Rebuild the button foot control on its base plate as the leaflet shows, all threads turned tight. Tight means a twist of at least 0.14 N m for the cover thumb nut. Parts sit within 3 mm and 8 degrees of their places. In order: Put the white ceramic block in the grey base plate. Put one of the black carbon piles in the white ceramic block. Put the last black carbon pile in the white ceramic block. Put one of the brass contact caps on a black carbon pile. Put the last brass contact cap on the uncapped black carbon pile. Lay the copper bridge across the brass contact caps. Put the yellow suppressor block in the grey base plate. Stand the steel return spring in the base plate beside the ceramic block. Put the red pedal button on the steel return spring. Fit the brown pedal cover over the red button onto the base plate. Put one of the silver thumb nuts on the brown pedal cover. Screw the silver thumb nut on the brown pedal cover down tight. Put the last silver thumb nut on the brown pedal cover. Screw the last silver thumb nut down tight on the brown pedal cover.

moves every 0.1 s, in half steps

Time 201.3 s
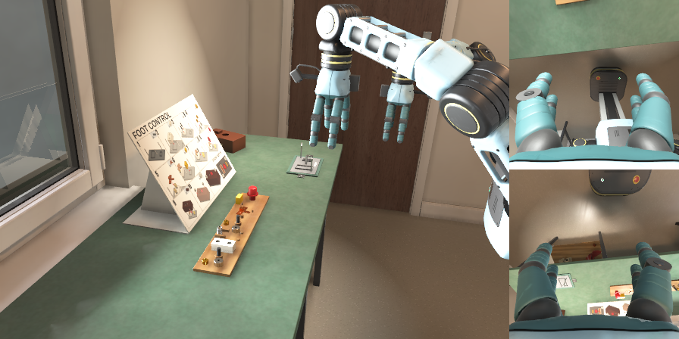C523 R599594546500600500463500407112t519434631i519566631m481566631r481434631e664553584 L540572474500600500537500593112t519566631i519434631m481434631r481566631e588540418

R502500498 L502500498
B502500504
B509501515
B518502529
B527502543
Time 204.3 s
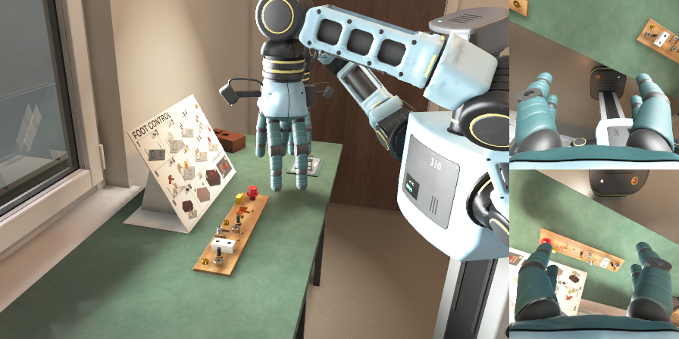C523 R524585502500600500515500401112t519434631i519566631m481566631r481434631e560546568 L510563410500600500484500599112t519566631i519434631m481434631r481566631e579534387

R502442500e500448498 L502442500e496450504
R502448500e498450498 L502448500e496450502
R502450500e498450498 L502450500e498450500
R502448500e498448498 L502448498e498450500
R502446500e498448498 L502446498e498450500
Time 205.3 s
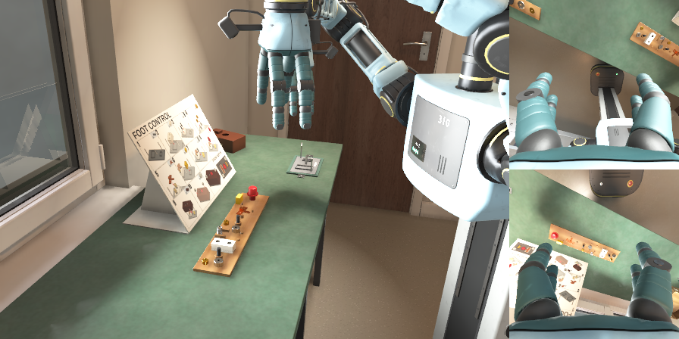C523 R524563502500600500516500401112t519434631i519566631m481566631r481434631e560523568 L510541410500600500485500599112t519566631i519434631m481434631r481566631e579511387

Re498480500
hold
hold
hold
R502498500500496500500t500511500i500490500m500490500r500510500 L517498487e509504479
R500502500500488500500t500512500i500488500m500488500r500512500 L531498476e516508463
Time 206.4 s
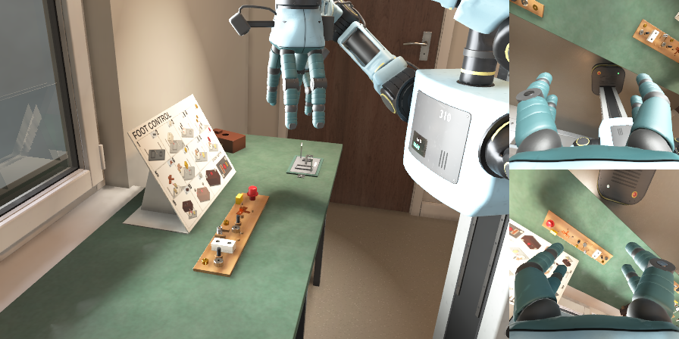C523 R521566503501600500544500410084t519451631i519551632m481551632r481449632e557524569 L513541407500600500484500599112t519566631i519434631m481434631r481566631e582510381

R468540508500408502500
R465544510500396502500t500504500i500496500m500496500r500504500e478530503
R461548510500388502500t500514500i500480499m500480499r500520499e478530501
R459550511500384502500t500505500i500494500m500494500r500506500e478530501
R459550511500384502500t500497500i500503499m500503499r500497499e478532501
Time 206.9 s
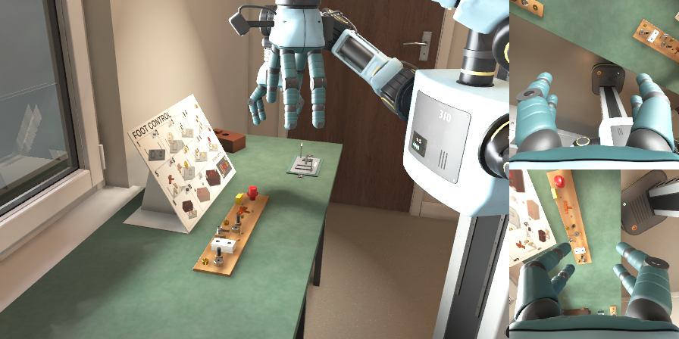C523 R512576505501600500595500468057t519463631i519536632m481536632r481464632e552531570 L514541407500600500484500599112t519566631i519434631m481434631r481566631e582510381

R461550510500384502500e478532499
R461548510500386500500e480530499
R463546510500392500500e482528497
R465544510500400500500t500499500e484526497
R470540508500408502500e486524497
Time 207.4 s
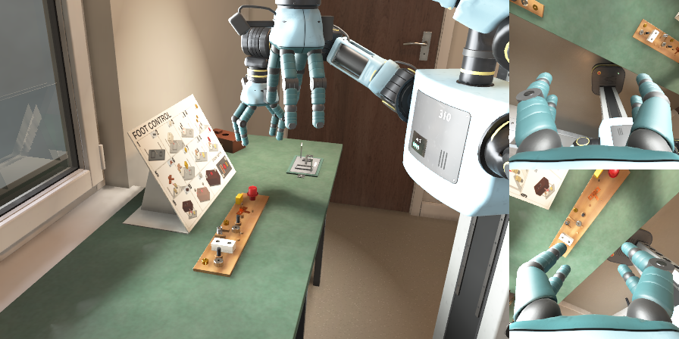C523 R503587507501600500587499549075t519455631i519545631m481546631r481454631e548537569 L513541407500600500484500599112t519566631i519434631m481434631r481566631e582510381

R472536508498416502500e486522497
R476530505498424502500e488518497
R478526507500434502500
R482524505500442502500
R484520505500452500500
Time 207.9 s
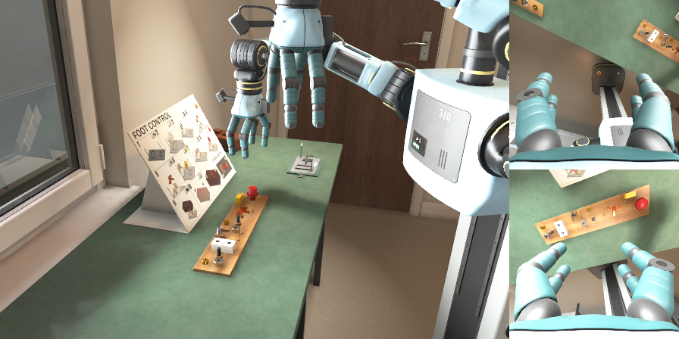C523 R497594509500600500547500588075t519454631i519546631m481546631r481454631e545542569 L513541407500600500484500599112t519566631i519434631m481434631r481566631e582509381

R486516503500462500500
R490512503500470500500
R494508502500478502500
R498504500500486502500
hold
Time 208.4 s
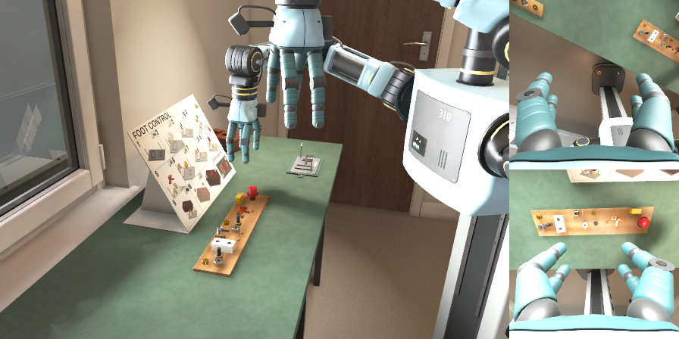C523 R495597510500600500526500596075t519454631i519546631m481546631r481454631e544543568 L513541407500600500484500599112t519566631i519434631m481434631r481566631e582509381

R502500500
R502498500500498500500
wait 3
R502500500
hold
R504500500 L506498500
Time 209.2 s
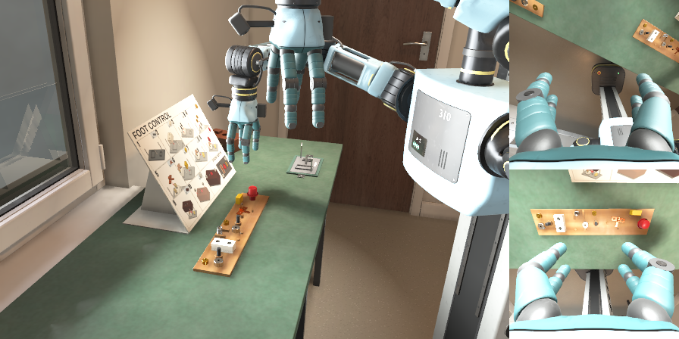C523 R495597510500600500525500597075t519454631i519546631m481546631r481454631e544543568 L513541407500600500484500599112t519566631i519434631m481434631r481566631e582509381

hold
R504498500
hold
L502498498
hold
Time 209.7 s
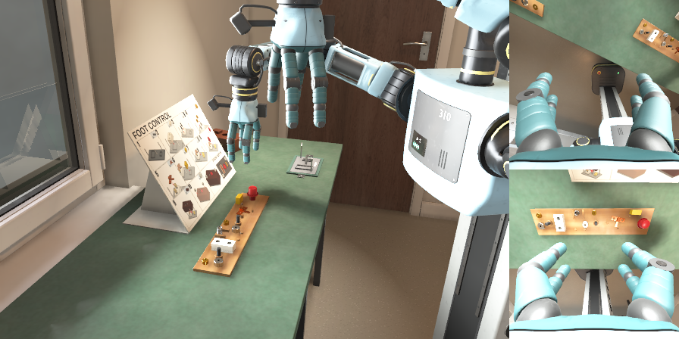C523 R495597510500600500525500597075t519454631i519546631m481546631r481454631e544543568 L514540407500600500484500599112t519566631i519434631m481434631r481566631e582509381

R502500498t500505499i500493500m500493500r500507500
R500508492t500511499i500487500m500487500r500513500
R495520484t500512500
R490544469t500513500i500488500m500488500r500512500
R483564453t500502500i500498500m500498500r500502500
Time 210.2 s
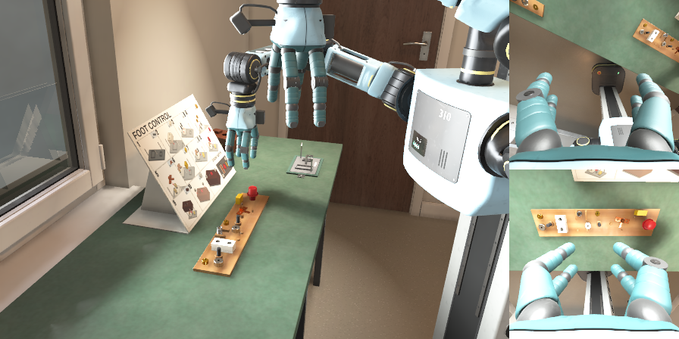C523 R494602506500600500525500597048t519468631i519533631m481533631r481467631e542544566 L514540407500600500484500599112t519566631i519434631m481434631r481566631e582509381

R478582441t500507499i500488498m500488498r500512498
R476590433t500504500i500496500m500496500r500504500e458524438
R476594431i500495500m500495500r500505500
R476594429i500497500m500497500r500503500
R476590433t500511497i500482495m500482495r500518495
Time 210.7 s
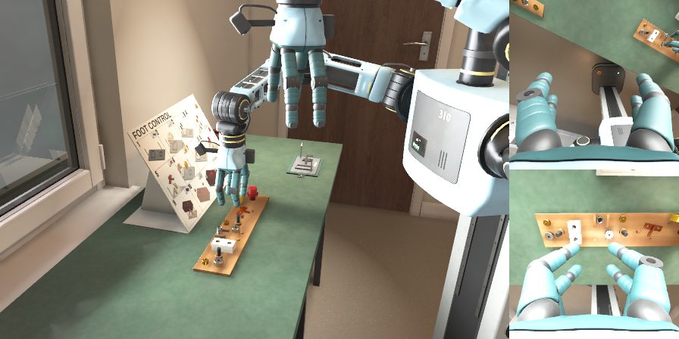C523 R488622492501600501525499597037t519473631i519526631m481526631r481474631e533550553 L514540407500600500484500599112t519566631i519434631m481434631r481566631e582509381

R478586439t500501500i500499500m500499500r500501500
R483576451t500508499i500490498m500490498r500510498
R488564463t500496502i500508503m500508503r500492503
R493546476i500506502m500506502r500494502
R497530490
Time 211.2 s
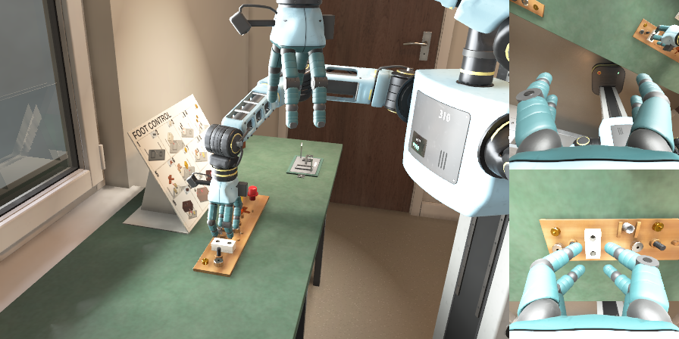C523 R484637482501600500525499597032t519475631i519523631m481523631r481477631e529559541 L514540407500600500484500599112t519566631i519434631m481434631r481566631e582509381

R500516496
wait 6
R502498502
hold
hold
R502506502
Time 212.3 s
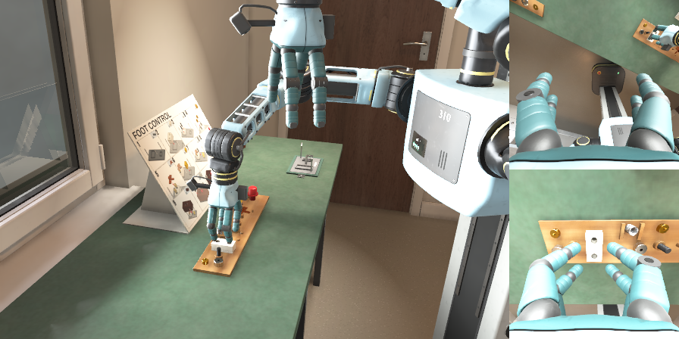C523 R484638482500600500525500597035t519474631i519525631m481525631r481475631e528560541 L514540407500600500484500599112t519566631i519434631m481434631r481566631e582509381

R502514502
R502526500
R502532500
R502530500
R502520502
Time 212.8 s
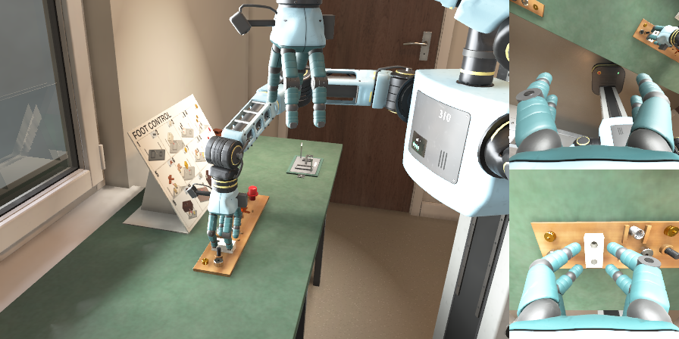C523 R484644482500600500525500597035t519474631i519525631m481525631r481475631e528562540 L514540407500600500484500599112t519566631i519434631m481434631r481566631e582509381

R502510500
hold
R502500500
Rt500506500i500495500m500495500r500505500
hold
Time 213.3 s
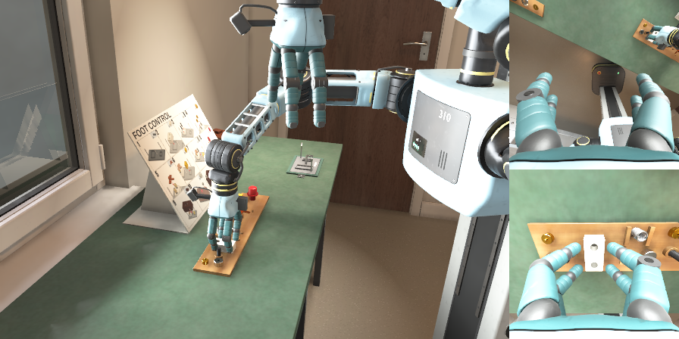C523 R484645482500600500525500597034t519475631i519525631m481525631r481475631e528563539 L514540407500600500484500599112t519566631i519434631m481434631r481566631e582509381

Ri500495500m500495500r500505500
Rt500506500i500495500m500495500r500505500
Rt500501500i500499500m500495500r500505500
Rt500504499i500495499m500495499r500505499
Rt500508497i500487496m500488496r500512496
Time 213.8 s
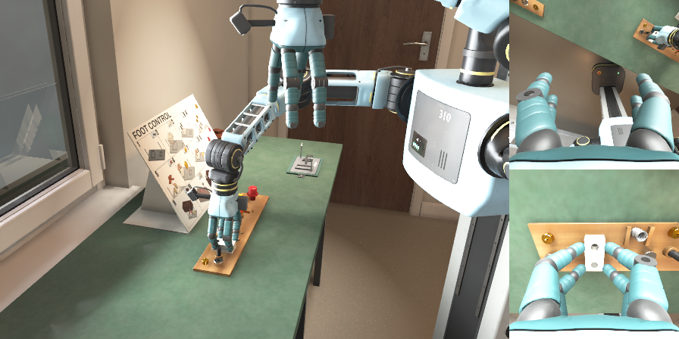C523 R484645482500600500525500597025t519480632i519522632m481521632r481480632e528563539 L514540407500600500484500599112t519566631i519434631m481434631r481566631e582509381

Rt500513495i500479492m500481492r500519492
Rt500513495i500479492m500480492r500520492
hold
Ri500480492
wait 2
R502484502
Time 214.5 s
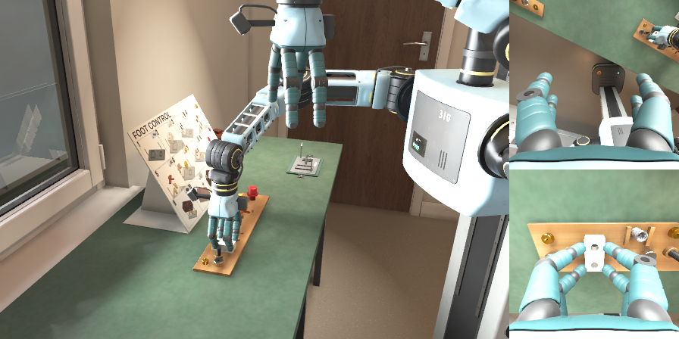C523 R484645482500600500525500597022t519482631i519520631m481520631r481481631e528563539 L514540407500600500484500599112t519566631i519434631m481434631r481566631e582509381

R504470504500502500500
R509450515500512500500
R516440533500524500500
R528444558500540500500i500487494e522460567
R539456580500554500500e531462582
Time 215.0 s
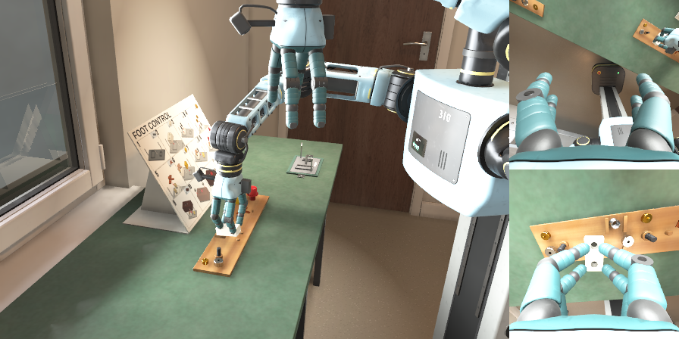C523 R487635489500600500540500592011t519487629i519514629m481519631r481481631e530557547 L514540407500600500484500599112t519566631i519434631m481434631r481566631e582509381

R546470595500564500500
R550482603500570498500
R550488605500572498500
R552492605500572498500
R551492607502572498500
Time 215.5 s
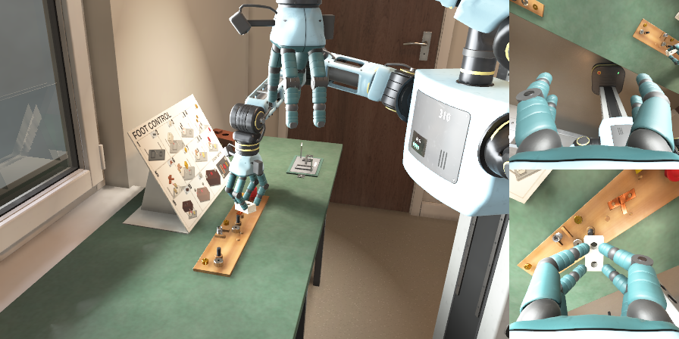C523 R498631511499600499581501559011t519487629i519514629m481519631r481481631e541553568 L514540407500600500484500599112t519566631i519434631m481434631r481566631e582509381

R553492607502572498500
R551492607502574498500
R552492605502574498500
R552492605502574498500
R552492605502572498500
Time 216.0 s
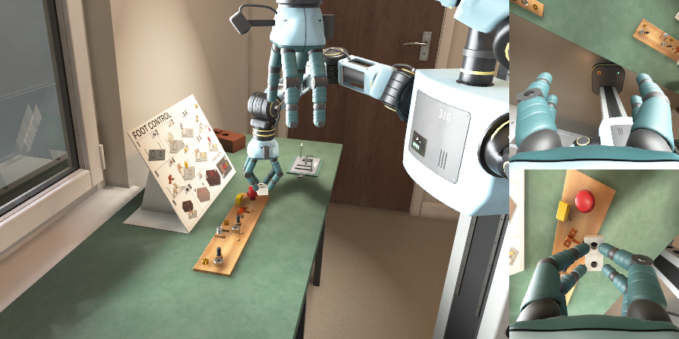C523 R508629534499600499600501508011t519487629i519514629m481519631r481481631e560557585 L514540407500600500484500599112t519566631i519434631m481434631r481566631e582509381

R552494605500572498500
R550494605502572500500
R550492605502572500500
R552492605502574498500
R552492605502574498500e601548512
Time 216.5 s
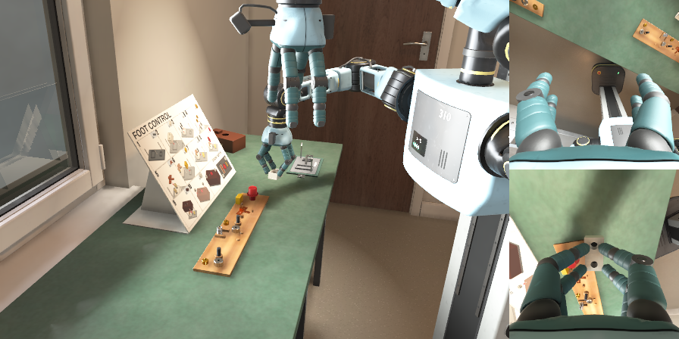C523 R519628557499600499589500455011t519487629i519514629m481519631r481481631e584566595 L514540407500600500484500599112t519566631i519434631m481434631r481566631e582509381

R552494605502572498500
R552494605502572498500
R552494605502572498500
R553492607502574498500
R552492605502574500500e569528486
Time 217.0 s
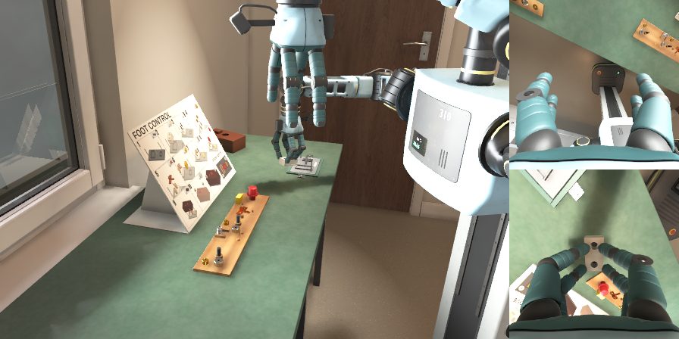C523 R530626580500600499553500415011t519487629i519514629m481519631r481481631e604574594 L514540407500600500484500599112t519566631i519434631m481434631r481566631e582509381

R552492605502572500500e557526485
R552492605502572500500e549526483
R550492603502570498500
R548492597502568498500
R543494588502560498500
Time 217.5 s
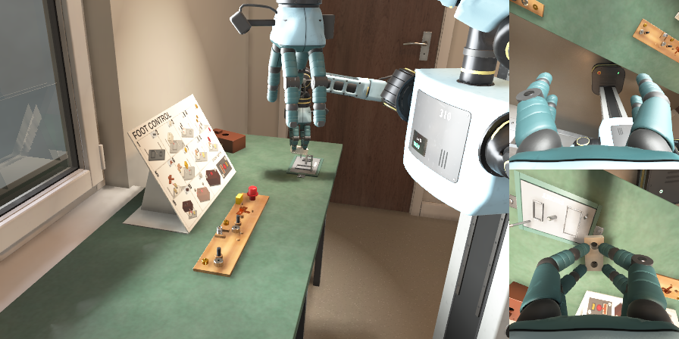C523 R540625602500600500503500400011t519487629i519514629m481519631r481481631e615579591 L514540407500600500484500599112t519566631i519434631m481434631r481566631e582509381

R539494576502554500500e516508493
R532500562502544500500
R525506549502534500500
R518512531502522500500
R511516517
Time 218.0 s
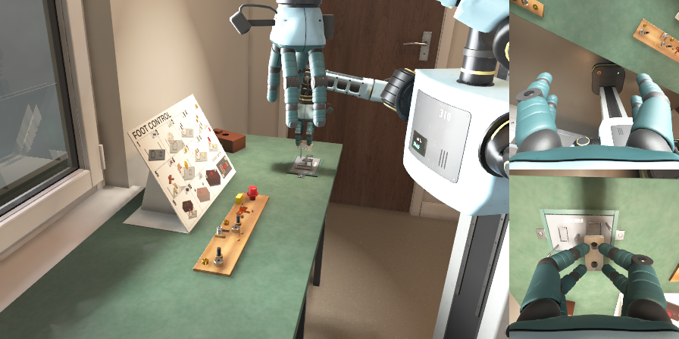C523 R546626614500600500475500403011t519487629i519514629m481519631r481481631e618580590 L514540407500600500484500599112t519566631i519434631m481434631r481566631e582509381

R506512506500504500500
hold
hold
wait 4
R502498496
hold
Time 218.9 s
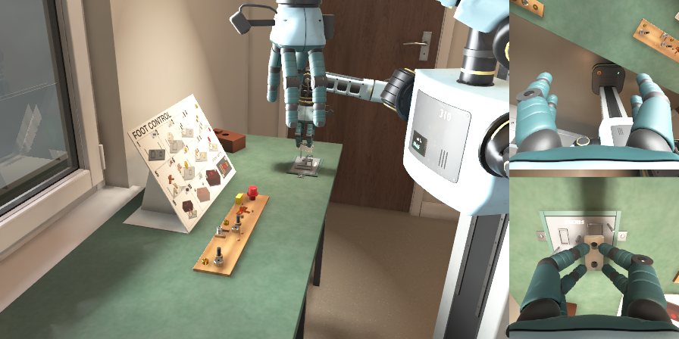C523 R546628615500600500474500403011t519487629i519514629m481519631r481481631e618580590 L514540407500600500484500599112t519566631i519434631m481434631r481566631e582509381

hold
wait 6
R500498498500502496500
R502498498502502492500
R502500496501502486500
R502504496501502484500
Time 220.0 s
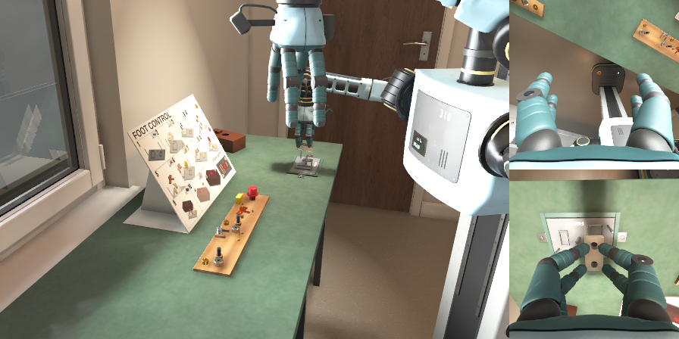C523 R546628614504600500473501404011t519487629i519514629m481519631r481481631e616579590 L514540407500600500484500599112t519566631i519434631m481434631r481566631e582509381

R502516496e483476511
R502532498500500492500
R502548498
R502558498
R502558498
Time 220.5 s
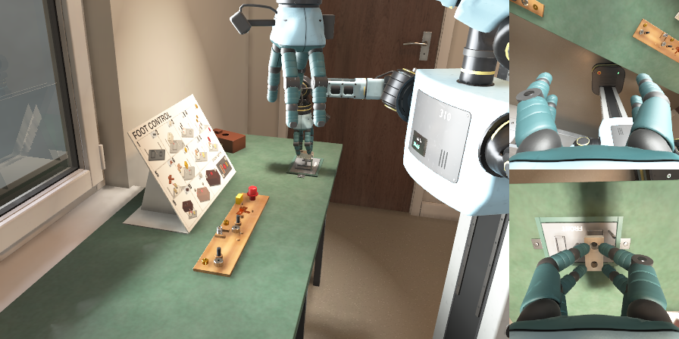C523 R546636614511599500473503404011t519487629i519514629m481519631r481481631e613576592 L514540407500600500484500599112t519566631i519434631m481434631r481566631e582509381

R502552498e494506500
R502538498e500508498
R502524500
R502512500
hold
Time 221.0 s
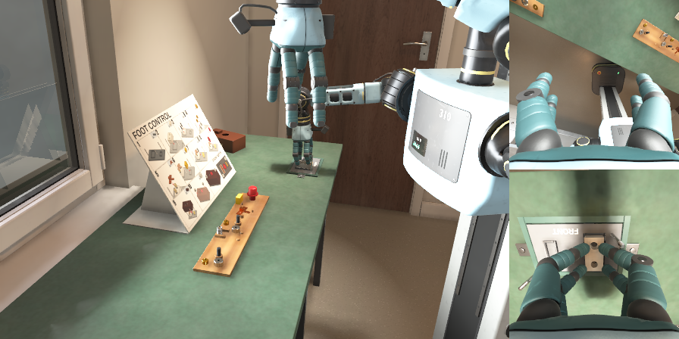C523 R546644614510599500473503404011t519487629i519514629m481519631r481481631e613577592 L514540407500600500484500599112t519566631i519434631m481434631r481566631e582509381

hold
Ri500488495m500481492r500519492
hold
Rt500505498i500491497m500485495r500515495
Rt500502499i500497499m500495498r500505498
Rt500499500i500501500m500501500r500499500
Rt500497500i500504500m500503500r500497500
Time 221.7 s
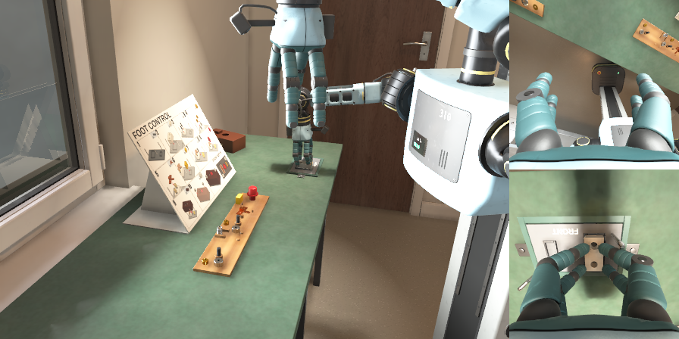C523 R546644614510599500473503404011t519486629i519513629m481520631r481479631e612577592 L514540407500600500484500599112t519566631i519434631m481434631r481566631e582509381

R504498498502498500500t500494500i500506500m500505500r500495500
Rt500492501i500510502m500505500r500495500
Rt500493502i500509502m500503500r500498500
Rt500495502m500501500
R500496498t500497501i500503501
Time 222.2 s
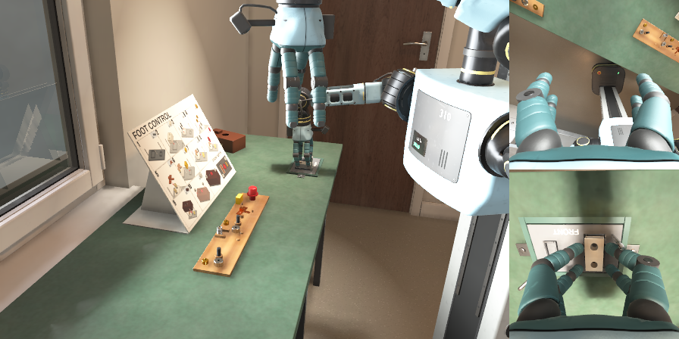C523 R546644614511599501474503403030t519477631i519523630m481525631r481475631e613577592 L514540407500600500484500599112t519566631i519434631m481434631r481566631e582509381

R498486496
R493474486500498502500t500499500
R479464459500492502500
R464462430498486502500t500505500i500495500m500495500r500506500e484496505
R448466405498480502500e468496508
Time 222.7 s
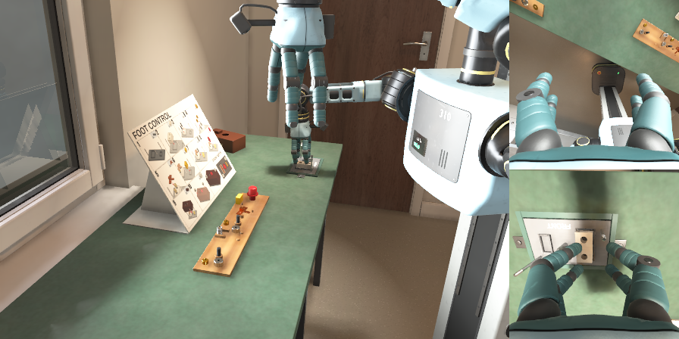C523 R543639608510600501478503402031t519477631i519524631m481524631r481476631e612576592 L514540407500600500484500599112t519566631i519434631m481434631r481566631e582509381

R439476393498478504500t500505500m500495500e457492511
R437484388498476504500m500497499r500503499e445488511
R437490386498476504500t500506498i500491497m500491497r500509497e435482512
R437490384498476504500t500503499i500496499m500496499r500505499e426476510
R437492384498476504500t500506498i500491497m500491497r500510497e414470507
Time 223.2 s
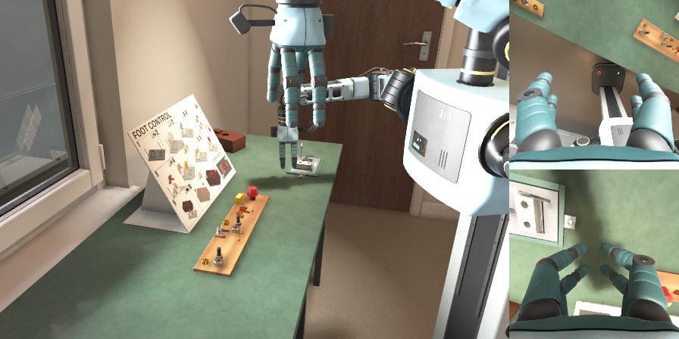C523 R529636584507600502495503400015t519484630i519515630m481516630r481485630e600573595 L514540407500600500484500599112t519566631i519434631m481434631r481566631e582509381

R437490386498476504500t500498501i500503501m500502501r500497501e404462502
R437490386498476504500
R437492384496478504500i500505502m500505502
R437492384496478504500r500496501
R437492384496476502500t500499500
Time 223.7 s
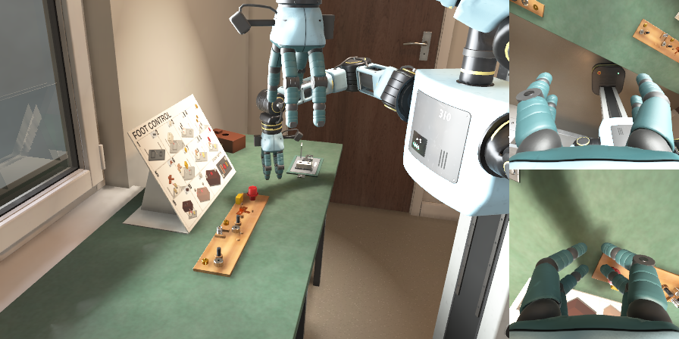C523 R515634559505600503513502401019t519483631i519518631m481517631r481483631e578564593 L514540407500600500484500599112t519566631i519434631m481434631r481566631e582509381

R437492384496476502500
R437492384496476504500
R437492384496476504500
R437490384496476504500
R437492384496476504500
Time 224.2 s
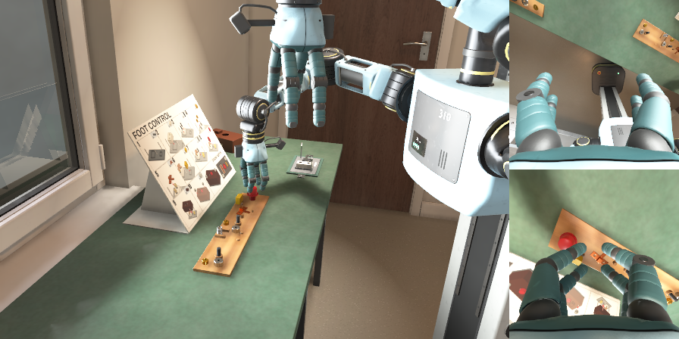C523 R501633535503600502531501405020t519482631i519518631m481518631r481482631e555557582 L514540407500600500484500599112t519566631i519434631m481434631r481566631e582509381

R439496385496476504500e413480415
R441500391496478504500e423488415
R448510409498482504500
R460518428498486504500
R475522453498490504500
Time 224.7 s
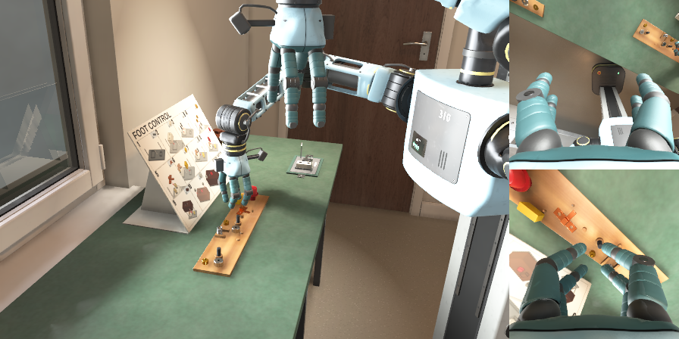C523 R488634513501600501545501411020t519482631i519518631m481518631r481482631e539555565 L514540407500600500484500599112t519566631i519434631m481434631r481566631e582509381

R489520477
R498514492
R500508498
hold
hold
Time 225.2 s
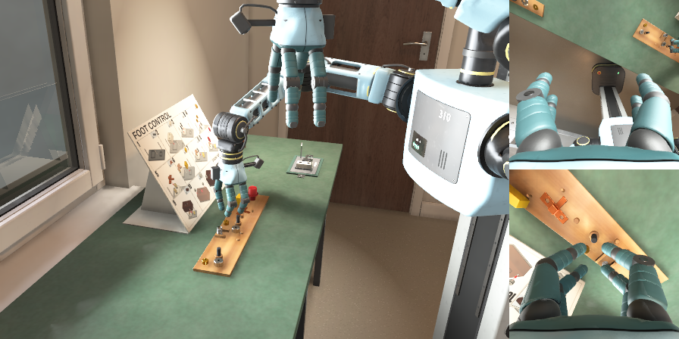C523 R487637510500600500547500412020t519482631i519518631m481518631r481482631e537556562 L514540407500600500484500599112t519566631i519434631m481434631r481566631e582509381

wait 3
R502498502
hold
R502500502
hold
hold
R504506500
